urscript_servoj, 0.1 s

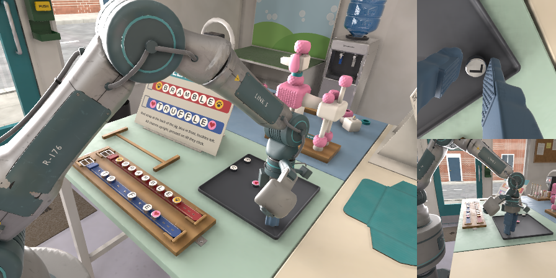R joints 21 37 92 -10 57 -143, 553 -242 845, -13 -11 -99, -78 -61 17, 28. Torso joints 67. Base. Camera 44 -446 1370, 66 56 -50, 66 -75 4
servoj([0.3702, 0.6429, 1.6016, -0.1788, 0.9873, -2.4986])
rq_move(175)
set_torso([0.067])
set_base([0.000, 0.000, 0.0000])

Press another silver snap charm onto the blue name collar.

servoj([0.3733, 0.6474, 1.6048, -0.1783, 0.9783, -2.5007])
rq_move(173)
set_base([0.000, 0.000, 0.0001])
